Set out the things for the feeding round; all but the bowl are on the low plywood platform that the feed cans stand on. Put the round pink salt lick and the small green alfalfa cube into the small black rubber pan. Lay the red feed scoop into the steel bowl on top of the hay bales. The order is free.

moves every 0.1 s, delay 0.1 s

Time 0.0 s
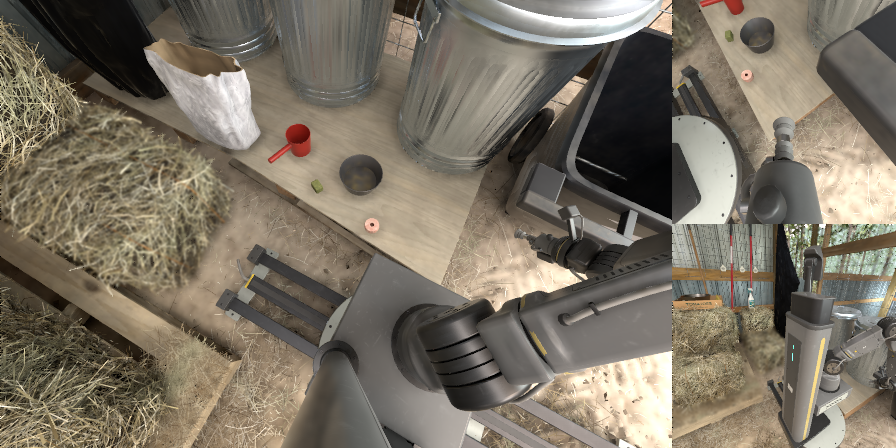C569 R612664309461570560582495558040e600549268 E528569

hold
E490494
E464478
E431458
E405442
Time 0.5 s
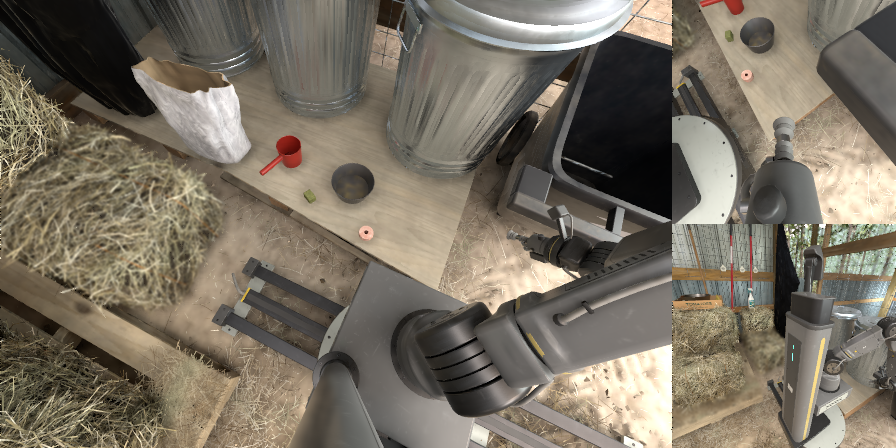C566 R605665317456570557576495564040e597550275 E523566

E395436
E405442
E434460
hold
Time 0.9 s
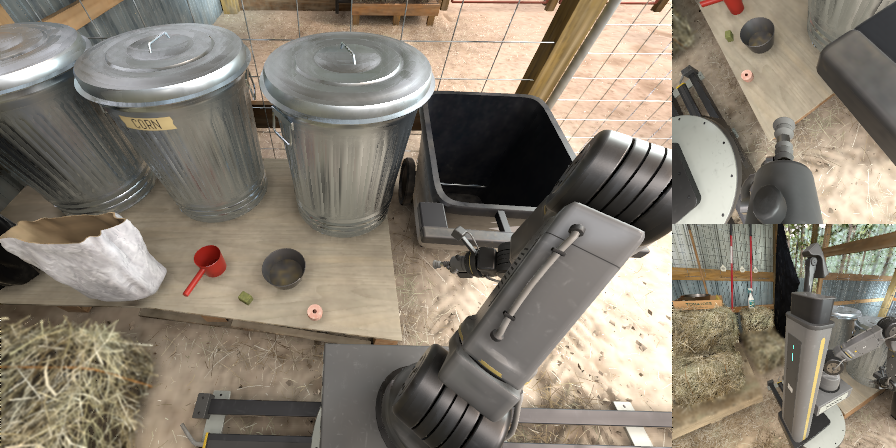C551 R562669349437570534543495590040e572554308 E499551

hold
hold
hold
hold
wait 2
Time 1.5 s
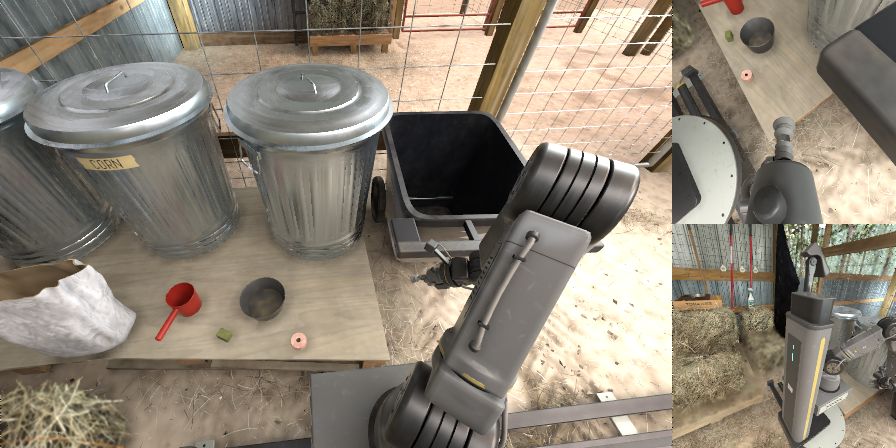C548 R553670353434570528535495593040e566555312 E494548

B500503502
B500510507
B500520514
B500530521
B501538527
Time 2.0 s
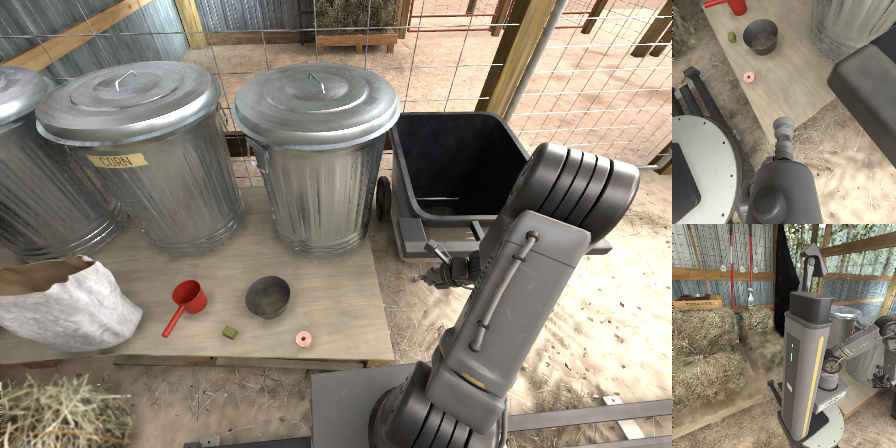C548 R553670353434570528535495593040e566555312 E494548

B502545533
B503552537
B506558541
B508562543
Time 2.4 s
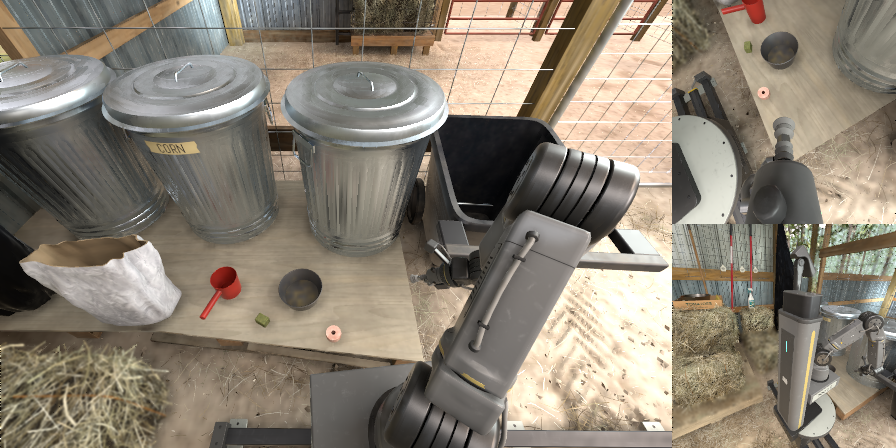C548 R553670353434570528535495593040e566555313 E494548

B510564545
B512565547
B514565547
B517563546
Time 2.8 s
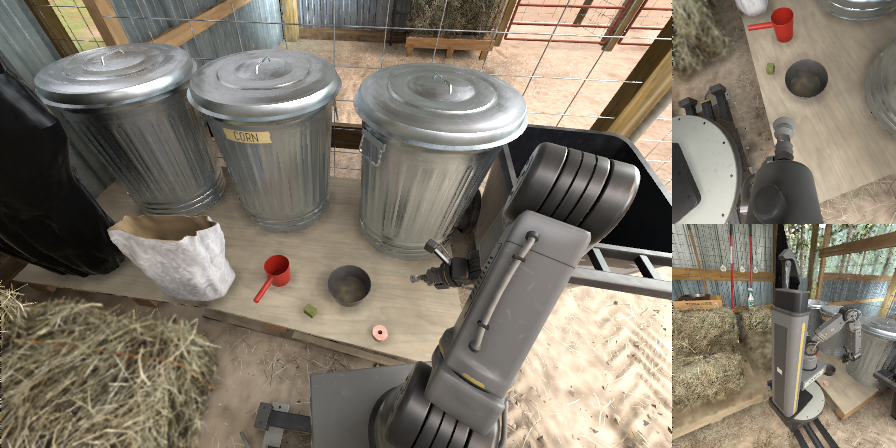C548 R553670353434570528535495593040e566555312 E494548

B519559544
B519554541
B519549537
B518542532
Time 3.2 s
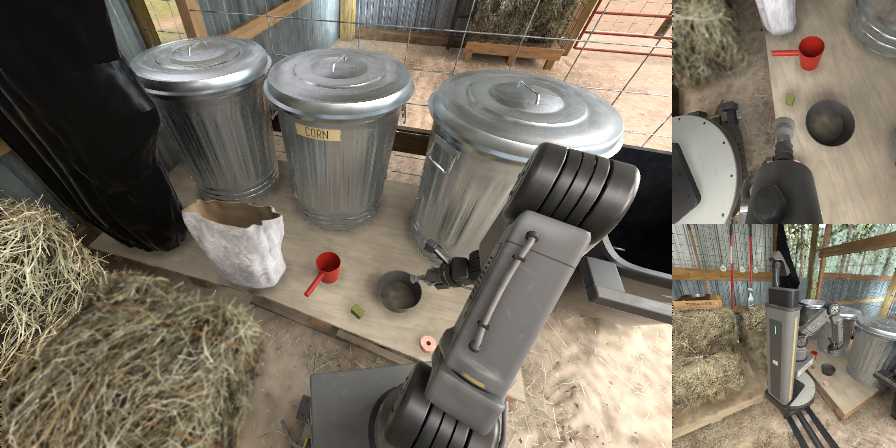C548 R553670353434570528535495593040e566555312 E494548

B515535527
B513527522
B510518516
B505510509
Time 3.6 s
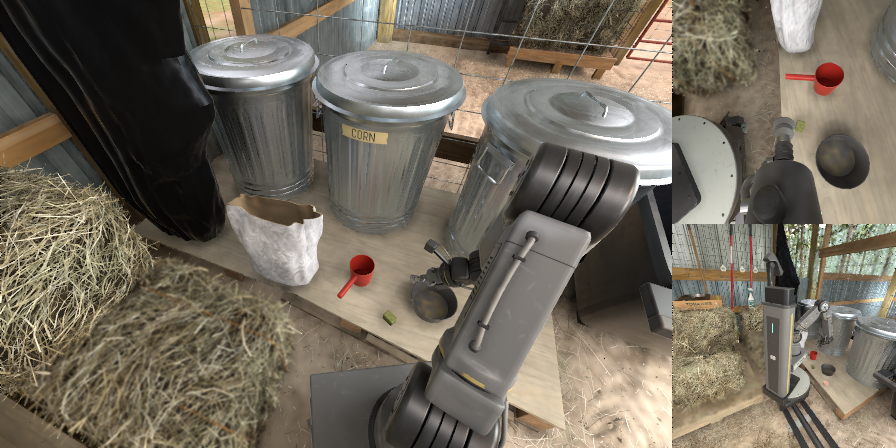C548 R553670353434570528535495593040e566555312 E494548

hold
hold
R510505495
R520512490501500499500
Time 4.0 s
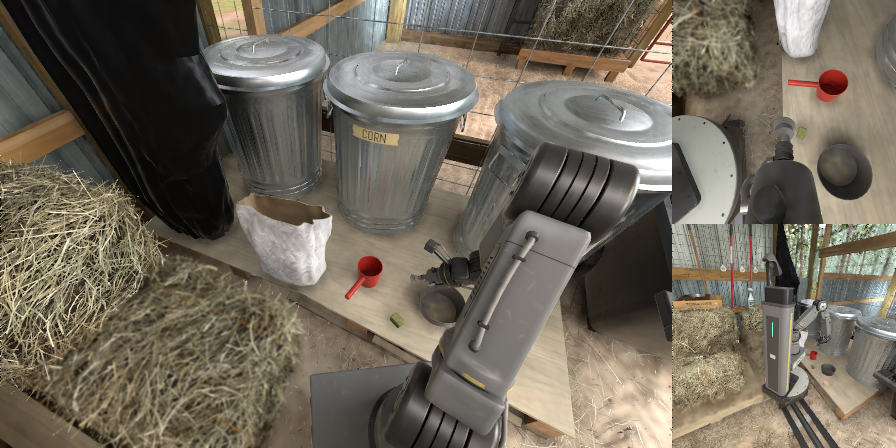C548 R553670353434570528535495593040e566555312 E494548

R529516486504501495500
R533518483507501491500
R531518483509501488500
R528516485510502486500
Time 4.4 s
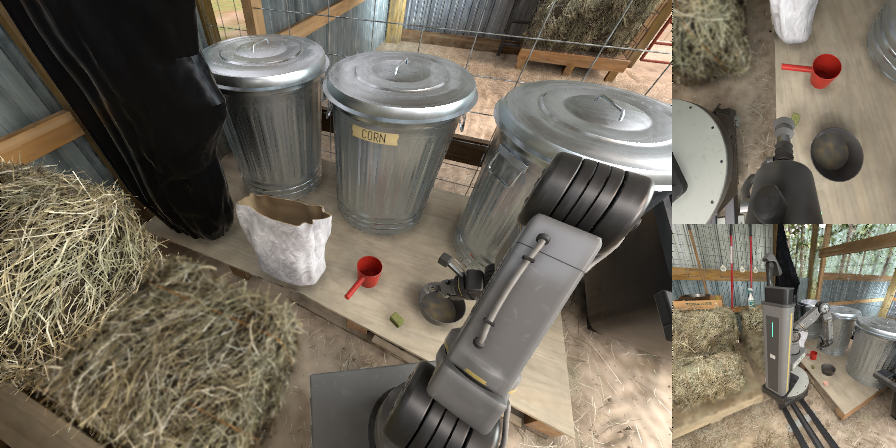C548 R565677347440572533535487593040e573558312 E494548

R526514487510503485500
R524513488509504485500
R523513489507504485500
R522513489506504484500
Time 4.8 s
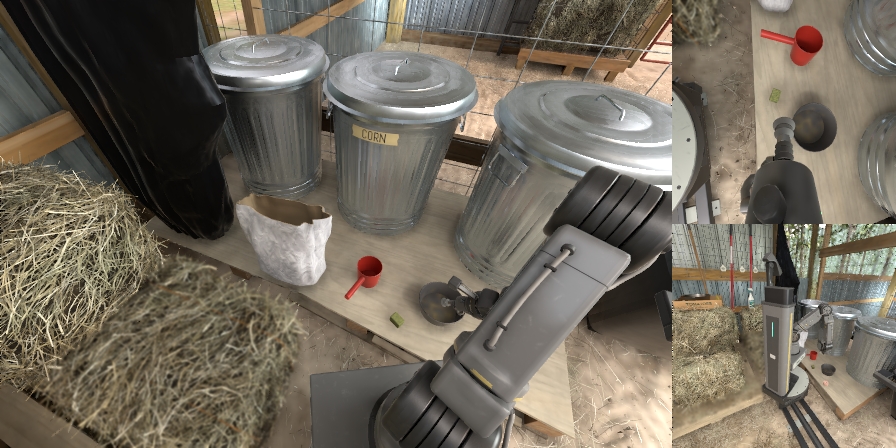C548 R576683341458578547534466587040e581560307 E494548

R522513489506505484500
R524513488504506484500
R525514487501507484500
R527515487499508484500
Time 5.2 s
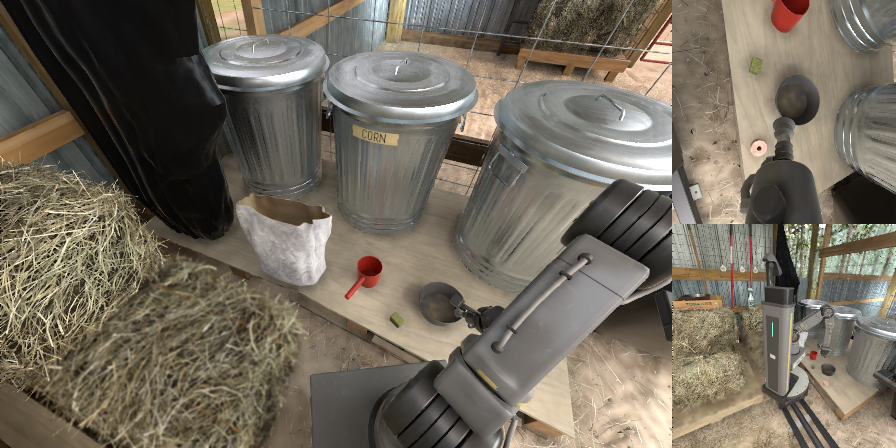C548 R587689336481581556531451582040e586563304 E494548

R529517486496509486500
R530519485492509488500
R529522486488509492500
R527525487486508496500
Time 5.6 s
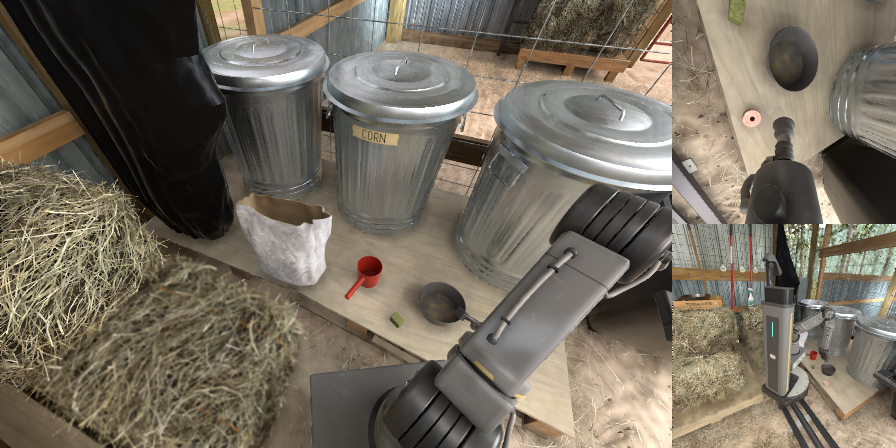C548 R599697330506586551531450581040e586568309 E494548

R523528488485507500500
R519530490484506503500
R515533493483505505500e519523497
R512535495484504506500e527527487
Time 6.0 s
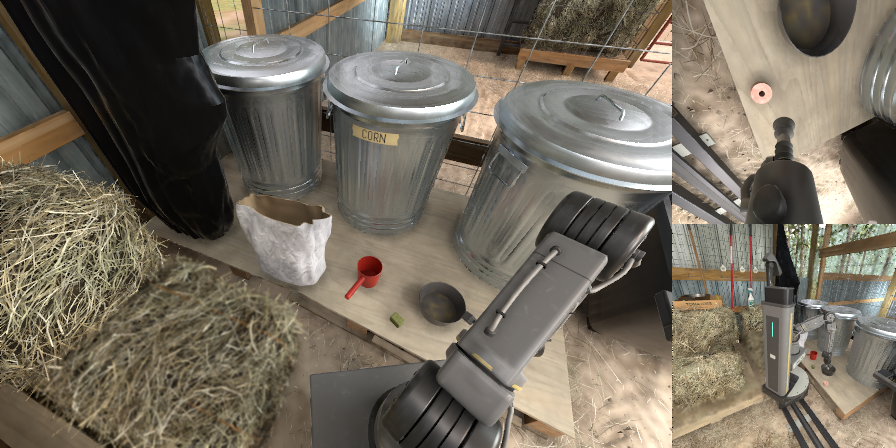C548 R610710324511595529539469587040e589576314 E494548

R508538496485504507500
R505539497486503506500
R503534498490502504500
R501526499494501503500
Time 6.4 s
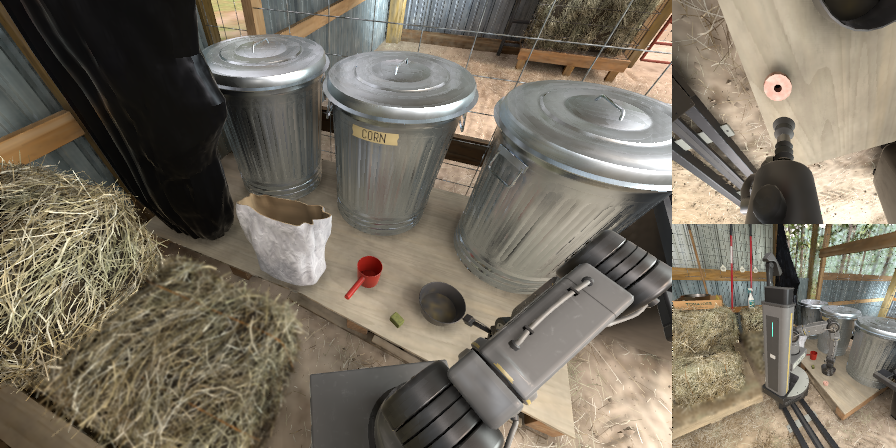C548 R614726323502600506546494589040e603591306 E494548

R500516500497500501500
R500507500
R500503500
R500501500
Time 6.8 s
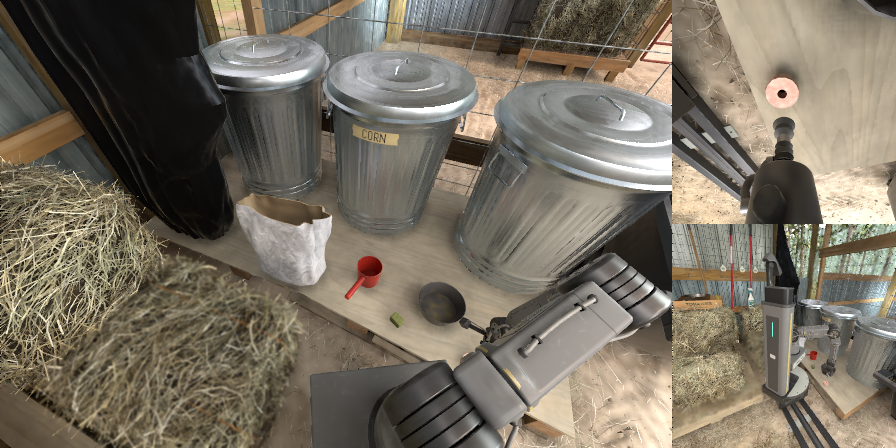C548 R614734322500600500547500588040e606600304 E494548

hold
hold
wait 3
R499500501
hold
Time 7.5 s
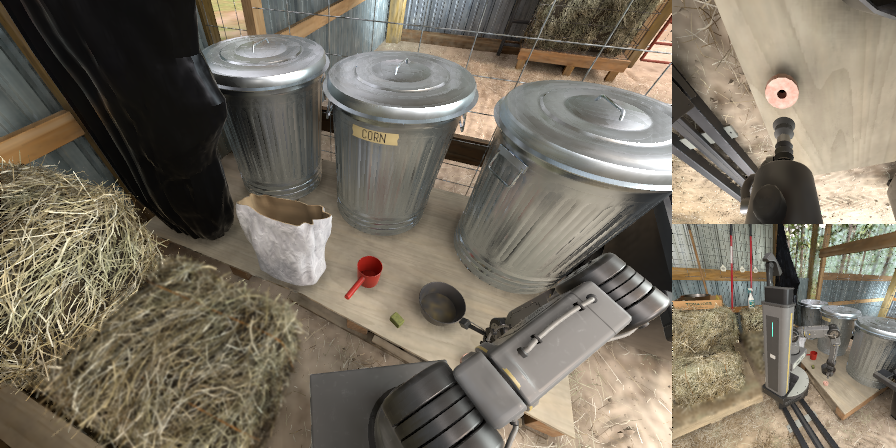C548 R614734323500600500547500588040e606600305 E494548

hold
hold
R498510500500500500460
R496520500500499500500
R496525501
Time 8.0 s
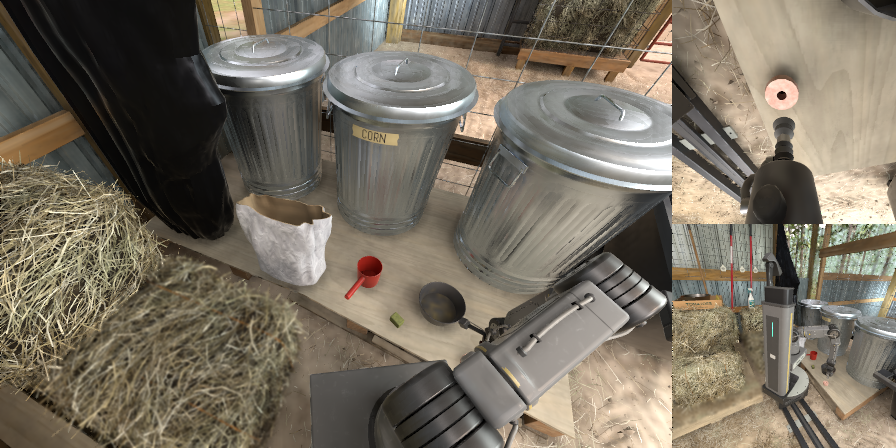C548 R613736323500600500547500588040e606601306 E494548

R497526500500499500500
R497524500
R498519500
R500514500
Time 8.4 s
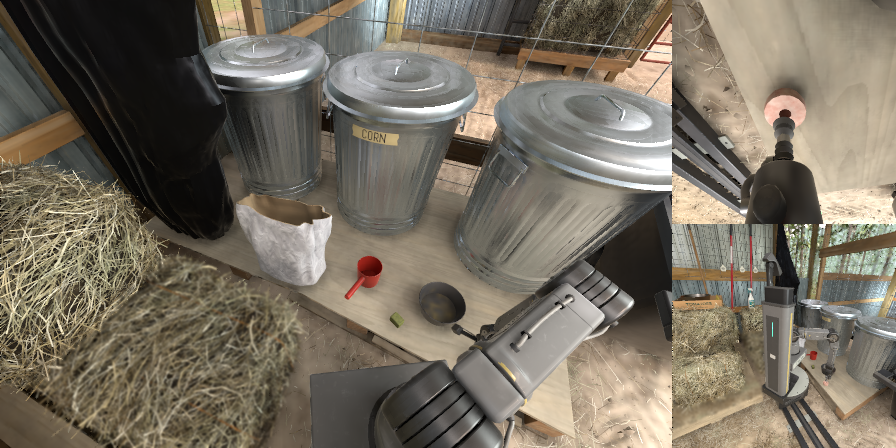C548 R612747323500600500545500589000e605612309 E494548

R500511500
hold
hold
hold
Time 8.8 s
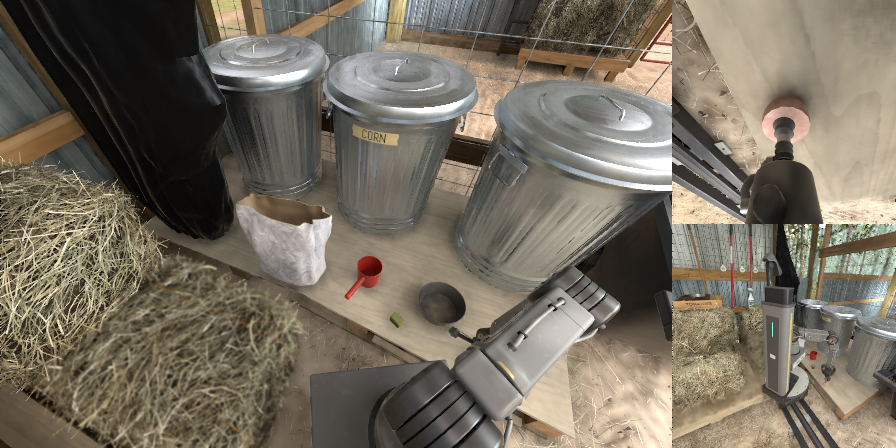C548 R611752323500600500545500589000e605616310 E494548

R500487500
R500473501e498474502
R499462505501497499500
R498454510502495497500
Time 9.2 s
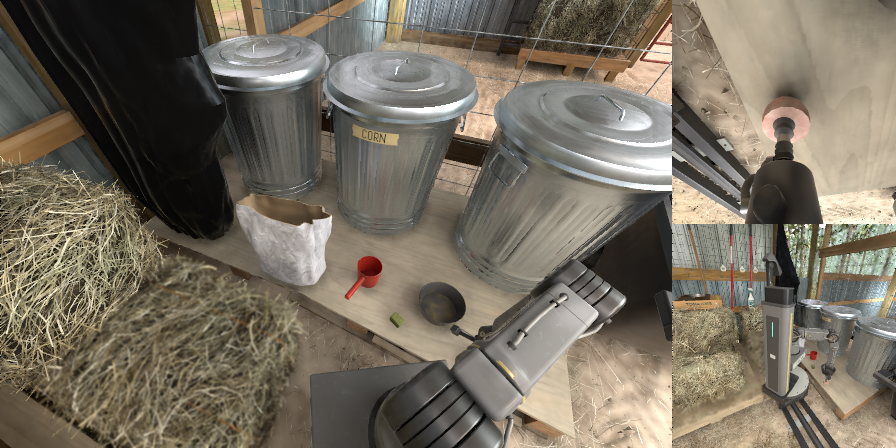C548 R611746323500600500545500589000e604611310 E494548

R497455521503493496500
R495463532503492496500
R493475542502491498500
R491486549501490499500e498496501
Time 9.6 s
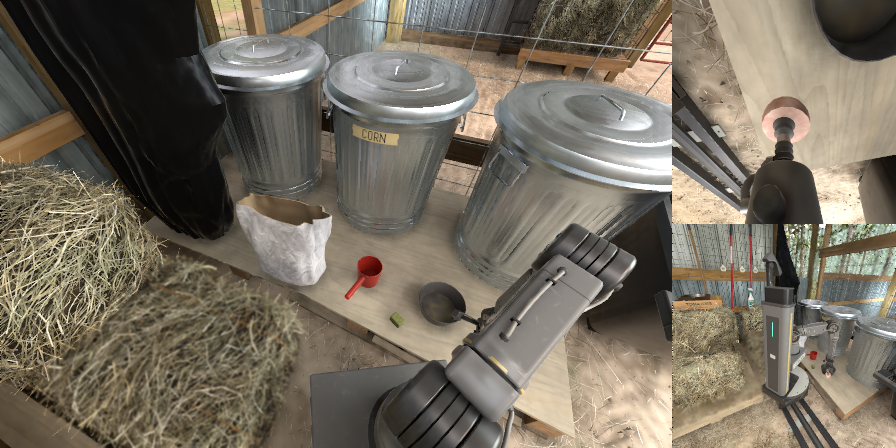C548 R610728332506600505536494593000e596593316 E494548

R492494551500491501500e504509499
R491499552498491502500e509520497
R492503549497491503500e508528501
R493508545496493503500e502533508
